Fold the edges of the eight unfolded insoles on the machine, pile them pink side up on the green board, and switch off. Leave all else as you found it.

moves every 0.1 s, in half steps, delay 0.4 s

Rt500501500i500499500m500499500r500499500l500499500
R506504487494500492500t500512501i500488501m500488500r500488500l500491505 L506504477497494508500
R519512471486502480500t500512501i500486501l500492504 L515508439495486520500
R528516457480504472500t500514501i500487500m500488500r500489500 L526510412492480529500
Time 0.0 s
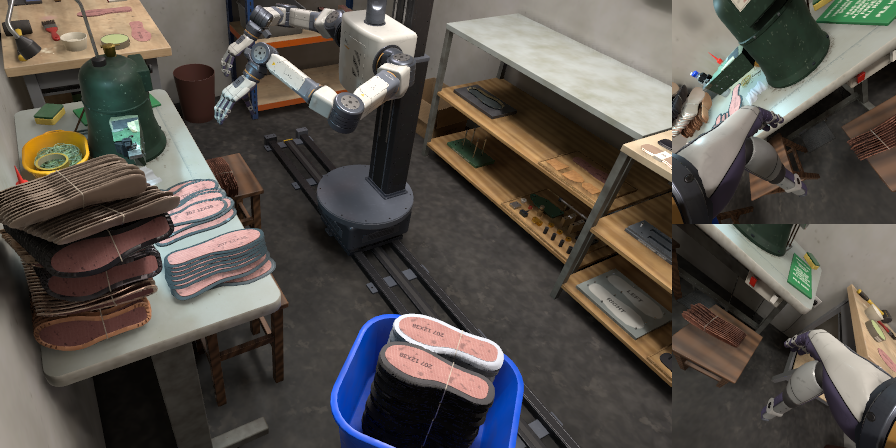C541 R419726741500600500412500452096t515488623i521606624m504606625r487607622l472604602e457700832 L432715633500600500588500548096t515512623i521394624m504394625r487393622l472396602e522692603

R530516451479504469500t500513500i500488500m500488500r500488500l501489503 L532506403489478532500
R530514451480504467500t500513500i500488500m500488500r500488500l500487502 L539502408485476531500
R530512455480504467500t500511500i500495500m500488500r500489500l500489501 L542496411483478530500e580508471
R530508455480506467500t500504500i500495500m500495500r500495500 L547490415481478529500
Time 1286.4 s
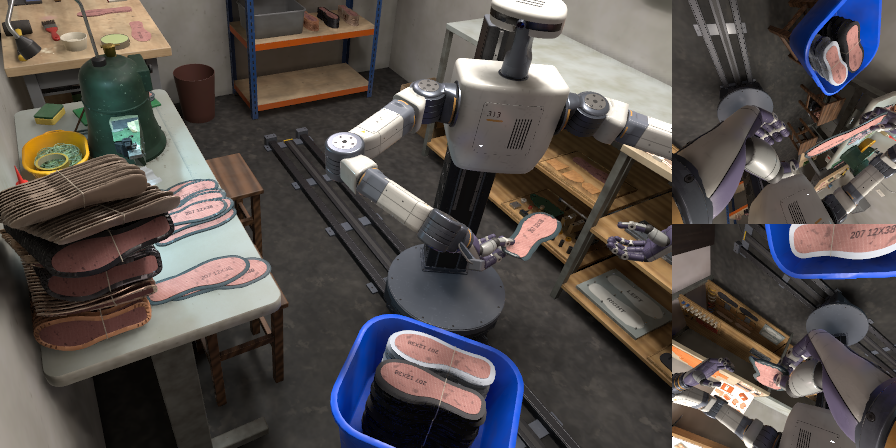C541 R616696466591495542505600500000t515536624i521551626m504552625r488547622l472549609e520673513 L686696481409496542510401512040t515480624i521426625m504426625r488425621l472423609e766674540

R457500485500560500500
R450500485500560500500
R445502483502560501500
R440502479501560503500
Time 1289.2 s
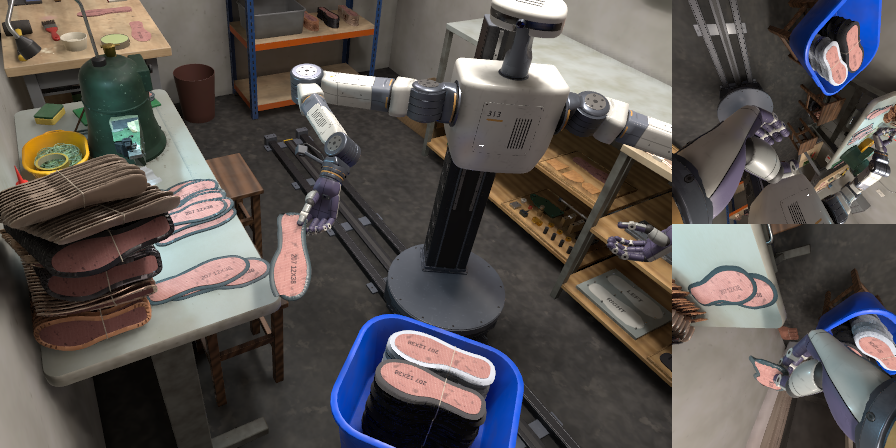C541 R491698481453498412498600498000t515536624i521550626m504552625r488547622l472549609e494667600 L686696481409496542509401512040t515480624i521426625m504426625r488425621l472423609e766674540

R430502605500558500500
R437502609500560500500
R449500609500558500500
R454500613500560500500e513508530
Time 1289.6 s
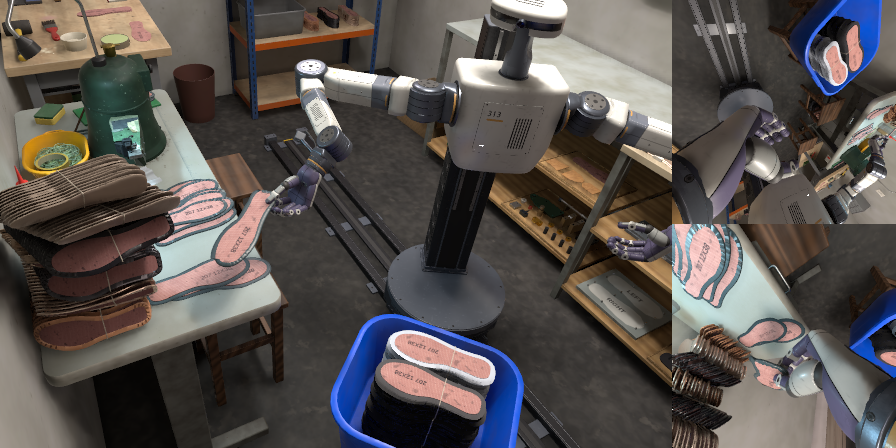C541 R472697500423498436498600500000t515536624i521550626m504552625r488547622l472549609e496669608 L686696481409496542510401512040t515480624i521426625m504426625r488425621l472423609e766674540

R461500611501558498500
R461502599501554498500t502513495i500493497
R442502562500540500500
R417502524500526500500
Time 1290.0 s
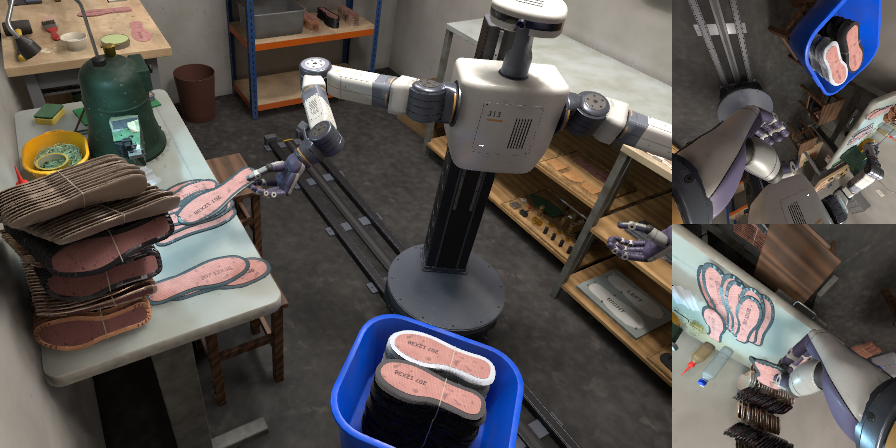C541 R461698520406498466498600500000t515536624i521550626m504552625r488547622l472549609e499668613 L686696481409496542510401512040t515480624i521426625m504426625r488425621l472423609e766674540

R392500488500514500500e482504462
R378500468e476504447
R371500457e474498436
R378500460e477494439
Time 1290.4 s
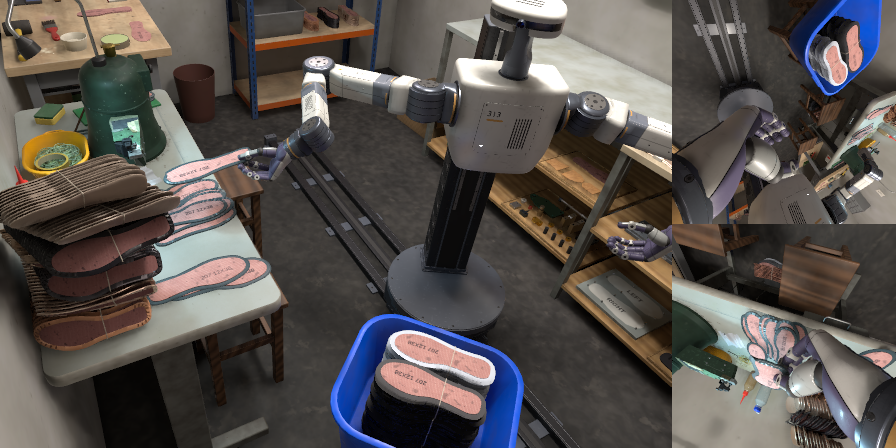C541 R451698541400499501499600500000t515536624i521551625m504552625r488547622l472549609e500669617 L686696481409496542510401512040t515480624i521426625m504426625r488425621l472423609e766674540

R421498472
R469500487
hold
hold
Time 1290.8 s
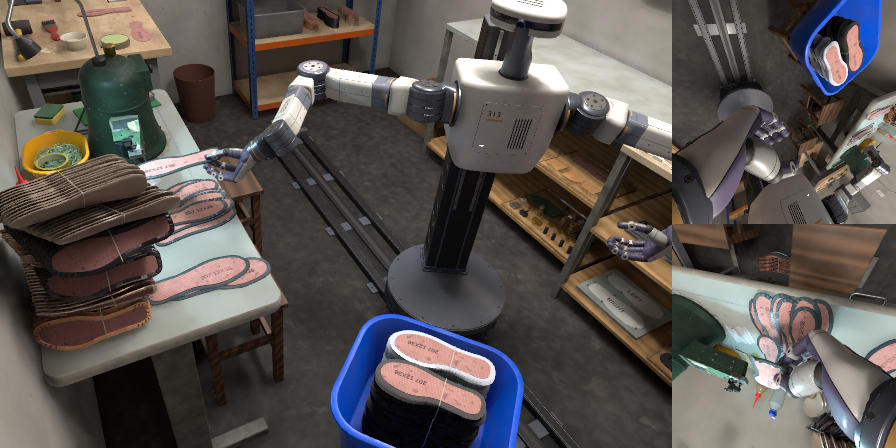C541 R425698536400499508499600500000t515537624i521551625m504552625r488547622l472549609e495669604 L686696481409496542509401511040t515480624i521426625m504426625r488425621l472423609e766674540

hold
hold
hold
R501500498
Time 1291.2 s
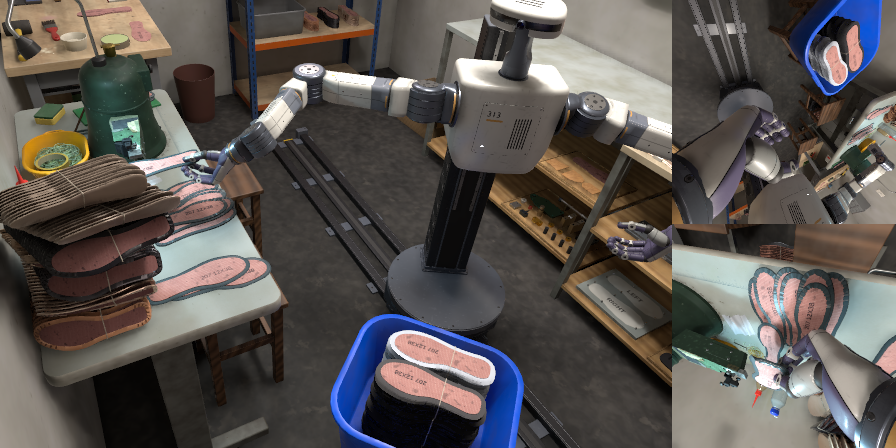C541 R418698534400499507499600500000t515537624i521551625m504552625r488547622l472549609e494669601 L686696481409496542510401512040t515480624i521426625m504426625r488425621l472423609e766675540

hold
hold
hold
hold
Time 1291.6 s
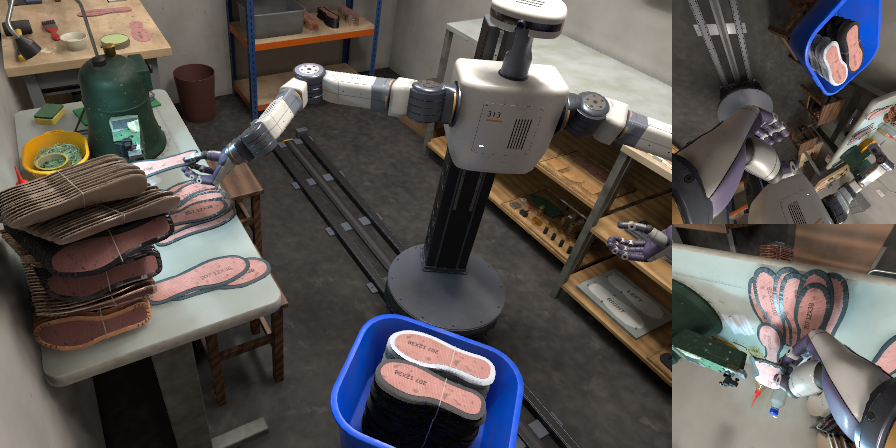C541 R418698534400499507499600500000t515537624i521551625m504552625r488547622l472549609e494669602 L686696481409496542510401512040t515480624i521426625m504426625r488425621l472423609e766675540

hold
hold
hold
hold
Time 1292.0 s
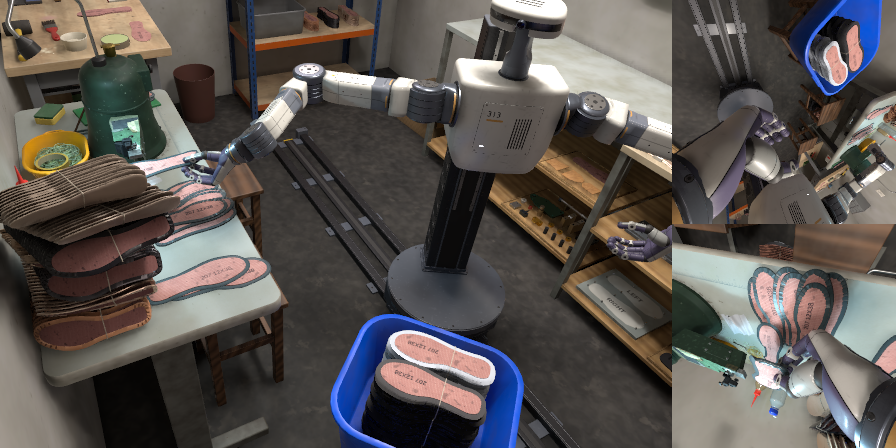C541 R418698533400499507499600500000t515537624i521551625m504552625r488547622l472549609e494669601 L686696481409496542510401512040t515480624i521426625m504426625r488425621l472423609e766675540

hold
R496500501
R473502497499500504500
R451504494497498508500
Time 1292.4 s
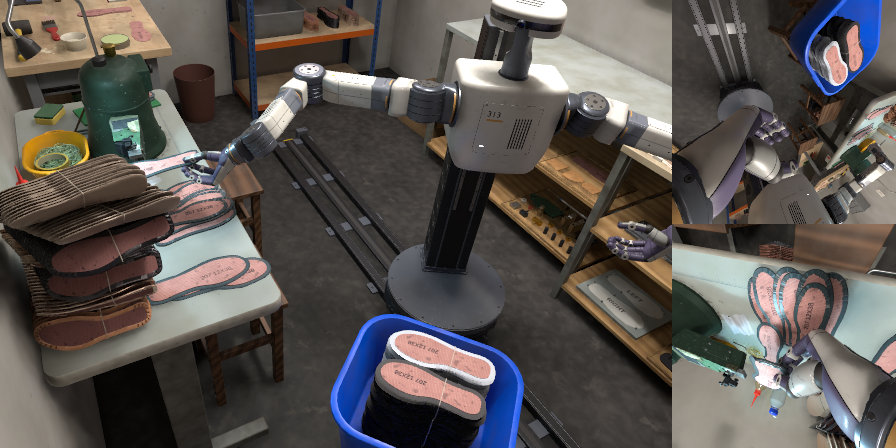C541 R418698533400499507499600500000t515537624i521551625m504552625r488547622l472549609e494669601 L686696481409496542510401512040t515480624i521426625m504426625r488425621l472423609e766675540

R438504491499498510500
R437504493499498510500
R438502491499498510500
R437504493497498509500
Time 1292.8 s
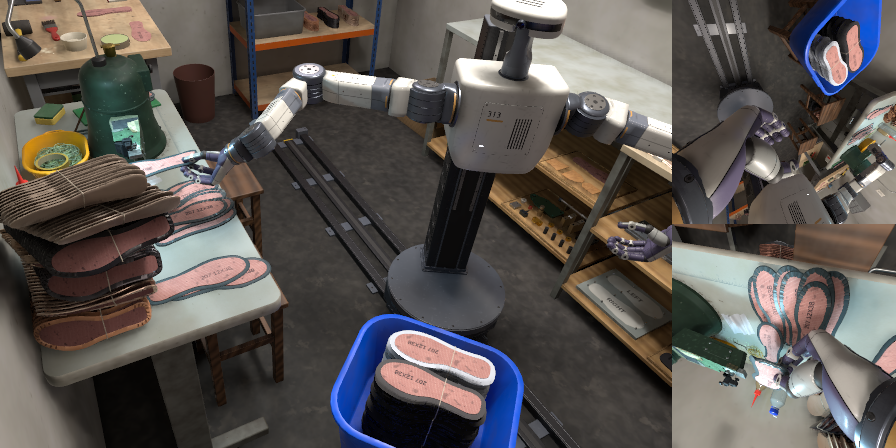C541 R416698533400498507498600500000t515537624i521551625m504552625r488547622l472549609e494668601 L686696481409496542510401512040t515480624i521426625m504426625r488425621l472423609e766675540

R438504491497500509500
R438504491497500509500
R436502488t502512496m501496497
R436502488501498504500
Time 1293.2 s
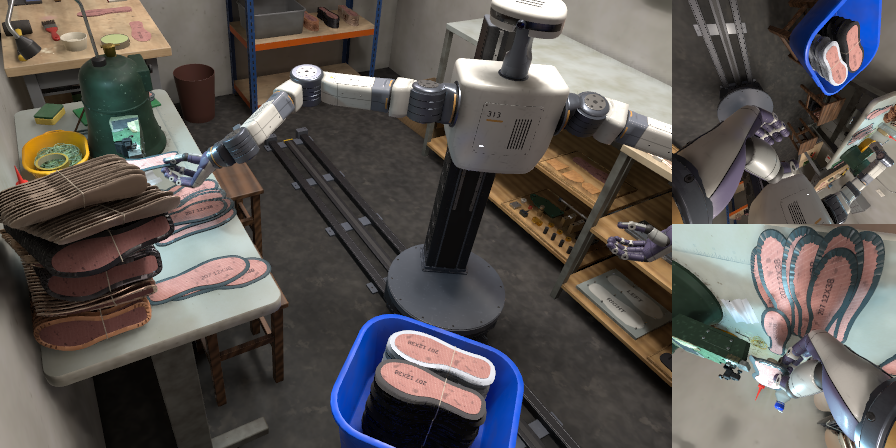C541 R403699532401492506492600499000t515537624i521551625m504552625r488547622l472549609e492667595 L686696481409496542510401512040t515480624i521426625m504426625r488425621l472423609e766675540

R438500485
R438500485500500500500
R438502483
R442500484
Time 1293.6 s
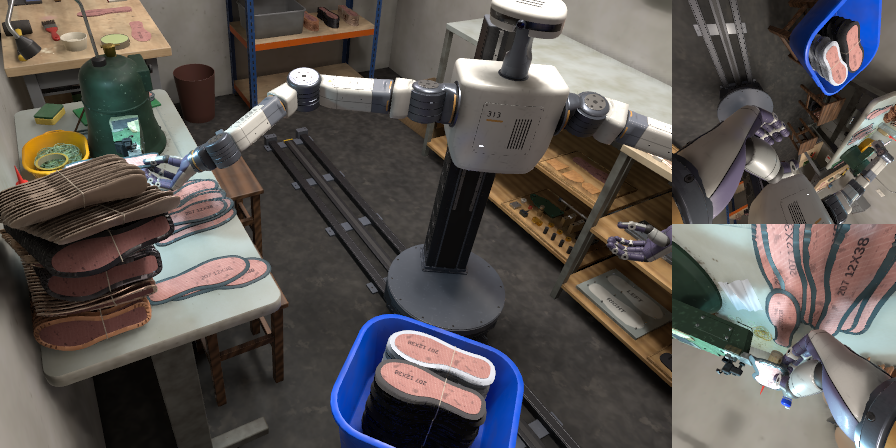C541 R389699529401486506486599497000t515537624i521551625m504552624r488547622l472549609e491666583 L686696481409496542509401512040t515480624i521426625m504426625r488425621l472423609e766675540

R463498489
hold
hold
hold
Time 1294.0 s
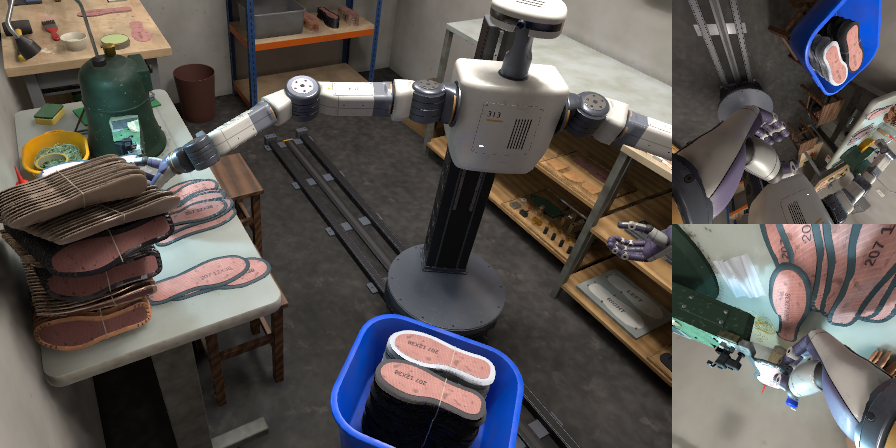C541 R376699526401486506485599497000t515537624i521551625m505552624r488547622l472549609e491667565 L686696481409496542509401512040t515480624i521426625m504426625r488425621l472423609e766675540

hold
hold
hold
hold
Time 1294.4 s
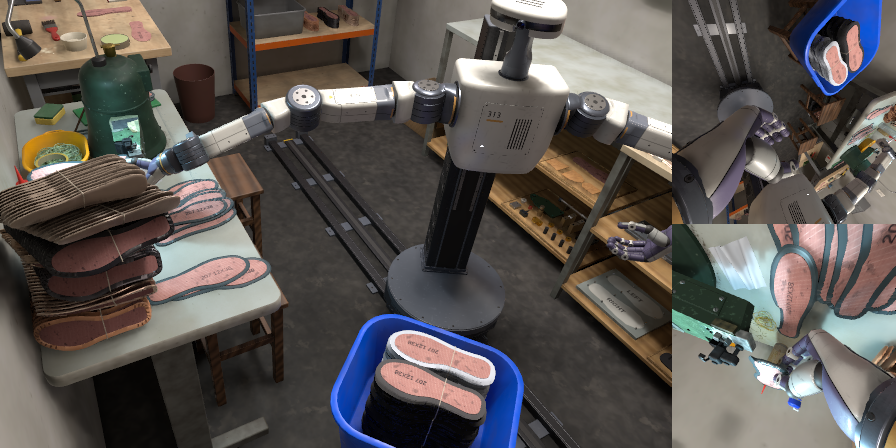C541 R373699525401486506485599497000t515537624i521551625m505552624r488547622l472549609e492668562 L686696481409496542510401512040t515480624i521426625m504426625r488425621l472423609e766675540

R499500504500498500500
R499500510499496502500
R499500515499496502500
R501502515500496500500
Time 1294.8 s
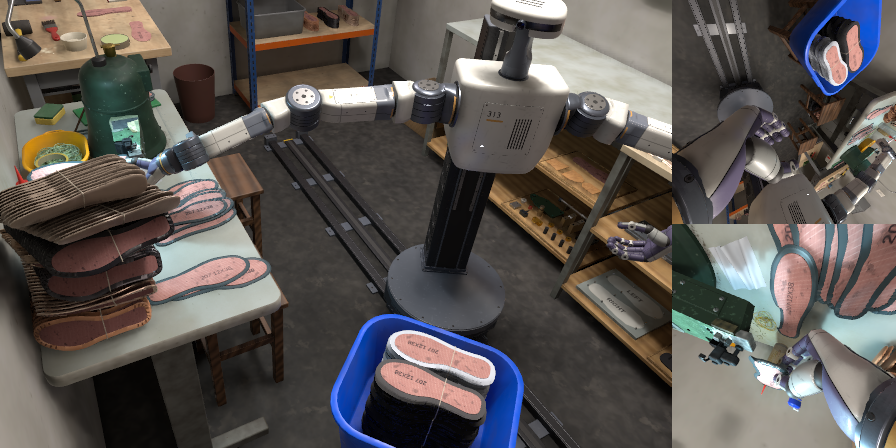C541 R373699525401486506485599497000t515537624i521551625m505552624r488547622l472549609e492668562 L686696481409496542510401512040t515480624i521426625m504426625r488425621l472423609e766675540

R500502511500496500500
R499504508500496500500
R501504504500496500500
R500504506500496500500
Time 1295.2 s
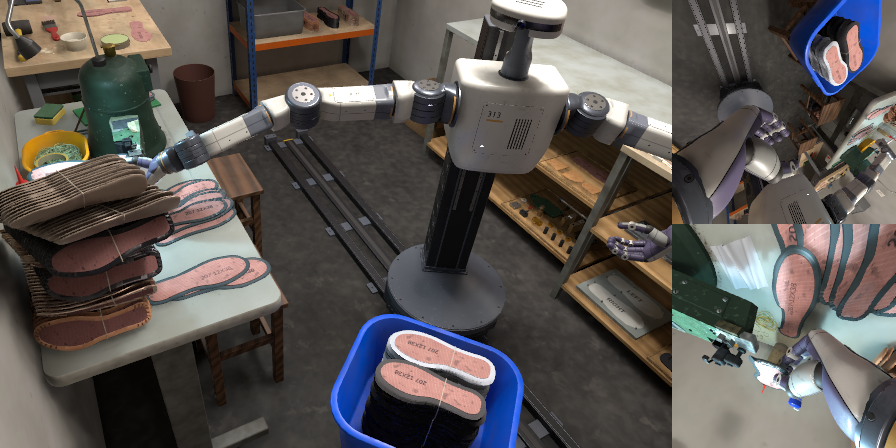C541 R373699527401485504485599497000t515537624i521551625m505552624r488547622l472549609e491667566 L686696481409496542510401512040t515480624i521426625m504426625r488425621l472423609e766675540

R501502509500496500500
R500500513500494500500
R502500513500494500500
R501500515500494500500
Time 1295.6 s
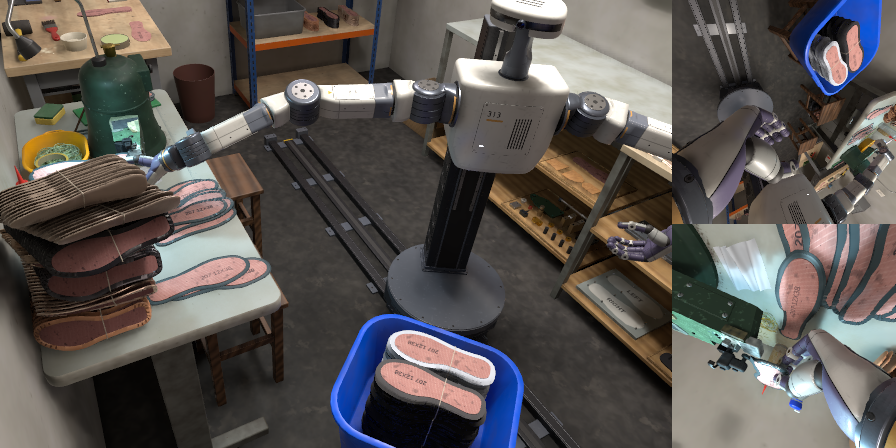C541 R373700529401485502485599496000t515536624i521551625m505552624r488547622l472549609e491667569 L686696481409496542510401511040t515480624i521426625m504426625r488425621l472423609e766675540

R502500511500492500500t503512496m500497499
R500500513500492500500
R500500511499492502500
R502500513
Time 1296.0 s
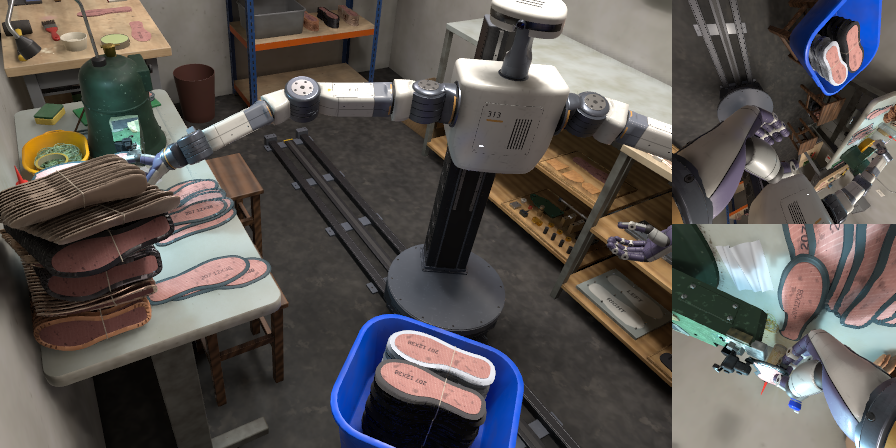C541 R373700531401485498485599496000t515536624i521550625m505552624r488547622l472549609e491667573 L686696481409496542510401511040t515480624i521426625m504426625r488425621l472423609e766675540

R506500506
R508500503500504500500
R509500499500506500500
R498502499500500500500t503513496
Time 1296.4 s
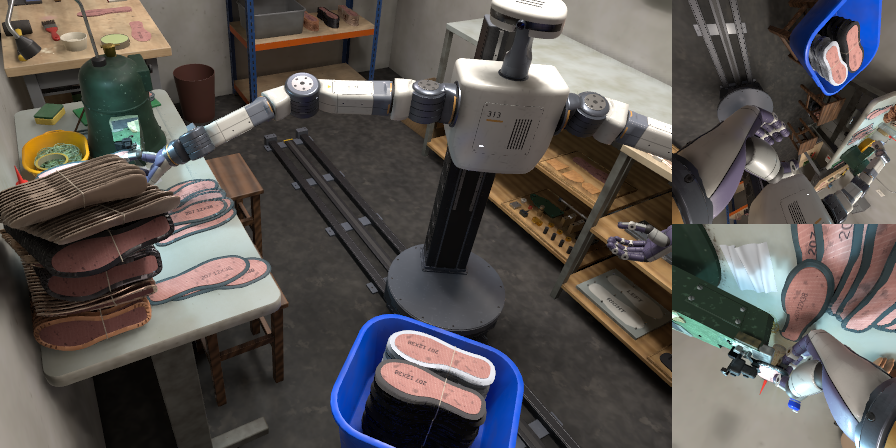C541 R374700533401485492485599495000t516536624i521550625m505552624r488547622l472549609e490666579 L686696481409496542510401512040t515480624i521426625m504426625r488425621l472423609e766675540

R496500501500498500500
hold
R499500497 L498500499
hold
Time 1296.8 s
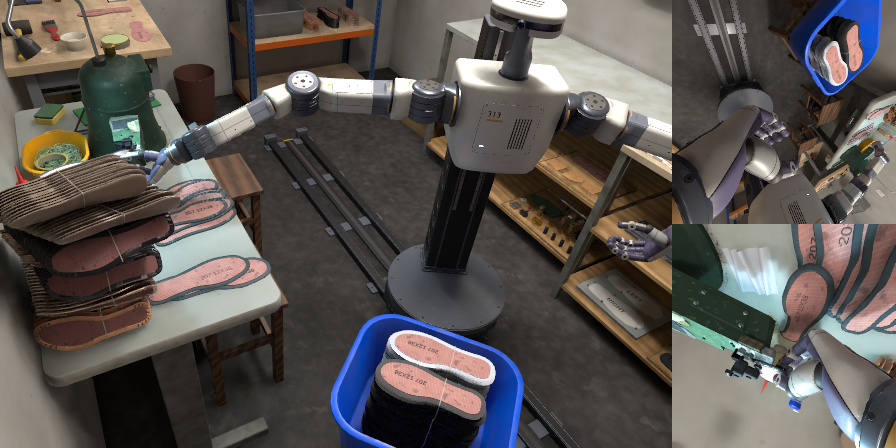C541 R375700533401485494485599495000t516535624i521550625m505551624r488547622l472549609e491666580 L686696481409496542510401511040t515480624i521426625m504426625r488425621l472423609e766675540

hold
hold
hold
hold
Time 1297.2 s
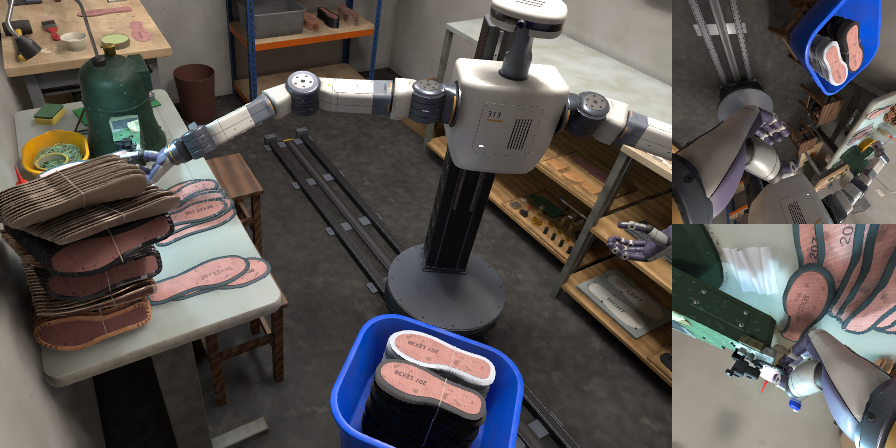C541 R374700534401485493485599495000t516536624i521550625m505551624r488547622l472549609e490666580 L686696481409496542510401512040t515480624i521426625m504426625r488425621l472423609e766675540

hold
hold
hold
Rt501513495
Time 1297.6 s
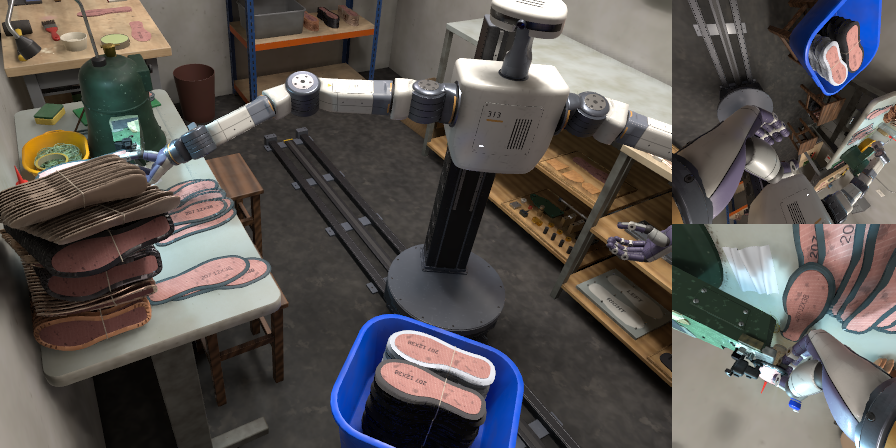C541 R374700533401485493485599495000t516536624i521550625m505551624r488547622l472549609e490666580 L686696481409496542510401512040t515480624i521426625m504426625r488425621l472423609e766675540

hold
hold
R500502500
hold
